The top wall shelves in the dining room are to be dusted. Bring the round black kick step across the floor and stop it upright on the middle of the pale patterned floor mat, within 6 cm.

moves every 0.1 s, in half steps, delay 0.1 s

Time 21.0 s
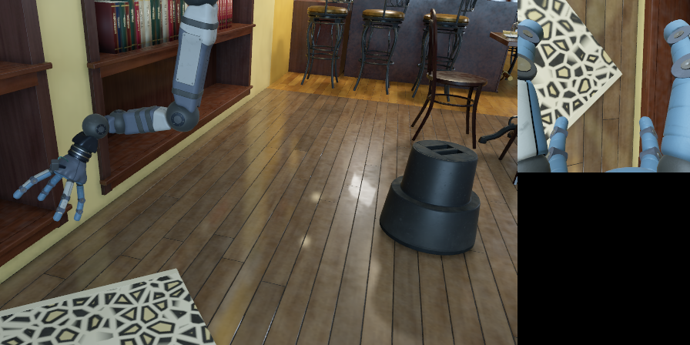C524 R365648512456579456439510579150t500414647i586500647m500586647r414500647e452589544

hold
E510500
E535500
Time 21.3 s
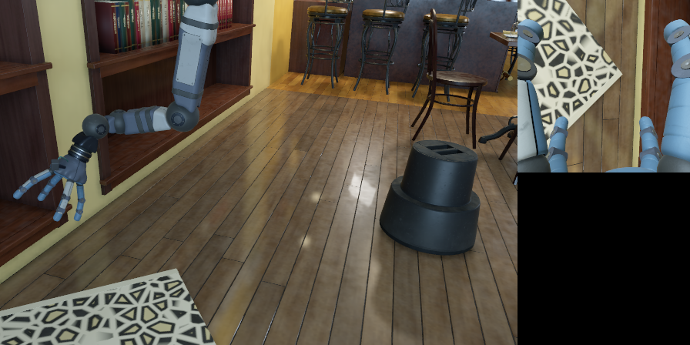C524 R365648512456579456439510579150t500414647i586500647m500586647r414500647e452589544

E569500
E598500
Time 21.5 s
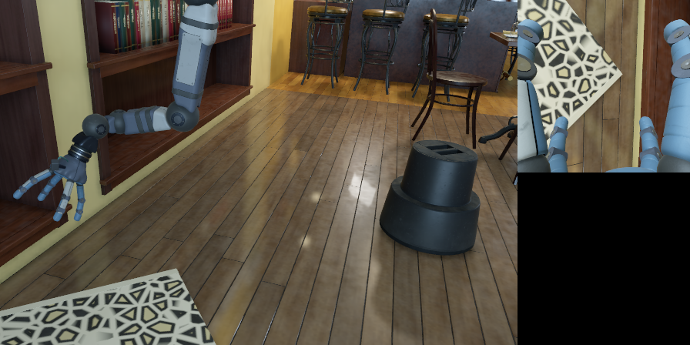C524 R365648512456579456439510579150t500414647i586500647m500586647r414500647e452589544

E612500
E606500
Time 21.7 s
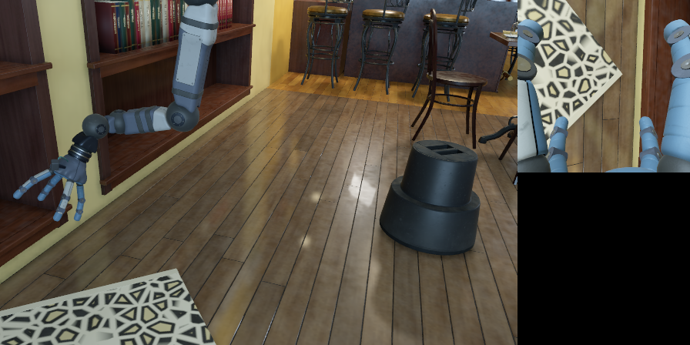C524 R365648512456579456439510579150t500414647i586500647m500586647r414500647e452589544

E581500
hold
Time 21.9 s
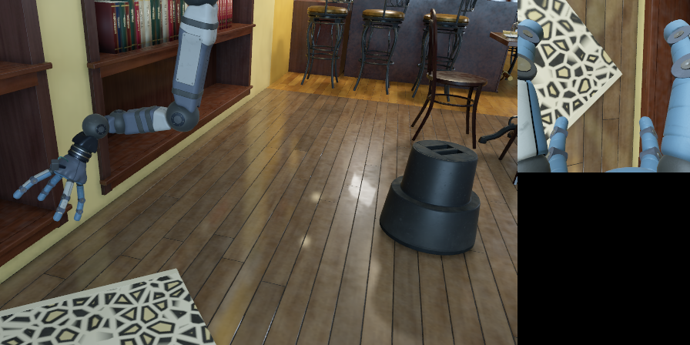C524 R365648512456579456439510579150t500414647i586500647m500586647r414500647e452589544

hold
hold
